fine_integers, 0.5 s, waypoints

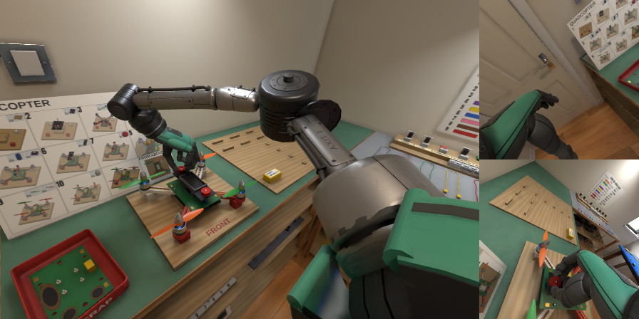R 557 -308 966, -1 1 -100, -36 -93 0, 15, tips 14 31 124, 23 63 125, 6 61 124, -10 43 56, -22 42 51. L 432 287 1086, 1 0 -100, -100 1 -1, 96, tips 15 12 123, 21 -106 124, 4 -106 125, -13 -107 122, -28 -104 102. Base. Head -46 26. Camera 128 -65 1301, 56 -64 -52, -71 -70 10
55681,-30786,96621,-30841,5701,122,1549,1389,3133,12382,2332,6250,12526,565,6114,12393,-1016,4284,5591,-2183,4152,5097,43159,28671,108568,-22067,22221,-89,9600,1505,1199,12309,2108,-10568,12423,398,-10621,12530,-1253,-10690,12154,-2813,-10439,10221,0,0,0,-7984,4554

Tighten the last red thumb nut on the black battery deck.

55723,-30919,97311,-31206,-2575,111,1703,1380,3015,12416,2356,6398,12556,564,6223,12412,-1065,4239,5625,-2063,3972,5261,43178,28625,108539,-22220,22213,12,9600,1505,1198,12309,2109,-10566,12423,398,-10620,12530,-1253,-10690,12154,-2813,-10438,10221,27,9,-4,-7958,4548
